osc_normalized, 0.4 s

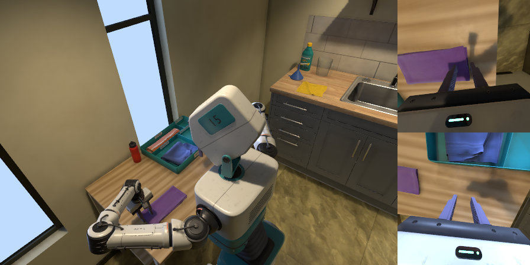R 442 -249 142, 0 5 -100, 0 -100 -5, 43. L 442 218 39, 0 -7 -100, -1 100 -7, 41. Base. Camera -289 524 1132, 55 -56 -62, -75 -66 -7

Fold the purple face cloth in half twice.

[0.000, 0.000, 0.000, 0.000, 0.000, 0.000, 0.33, -0.002, 0.001, -0.098, 0.000, 0.000, 0.000, 0.36, 0.000, 0.000, 0.000]
